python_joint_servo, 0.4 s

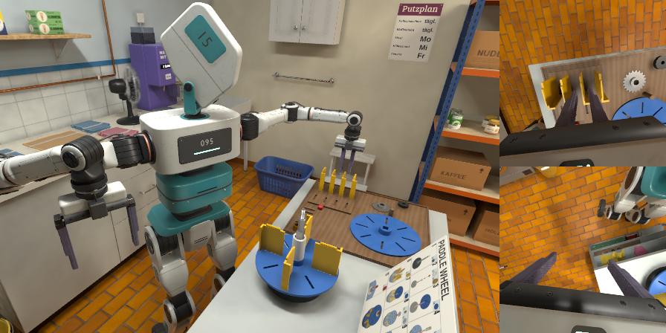R joints 114 84 -89 120 -74 110 -140, 328 -383 260, 0 0 -100, 0 100 0, 128. L joints 91 107 -89 79 89 -93 -92, 234 702 142, 0 0 -100, 90 44 0, 26. Torso joints 385. Base. Camera 974 -443 768, -72 54 -44, 59 80 3
right.servo_j([1.985, 1.459, -1.547, 2.102, -1.299, 1.918, -2.450])
right.gripper.move(0.128)
left.servo_j([1.595, 1.866, -1.549, 1.378, 1.553, -1.615, -1.609])
left.gripper.move(0.026)
torso.move(0.385)
base.move(0.000, 0.000, 0.000)

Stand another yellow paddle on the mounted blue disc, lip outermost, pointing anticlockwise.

left.servo_j([1.567, 1.865, -1.637, 1.376, 1.583, -1.504, -1.610])
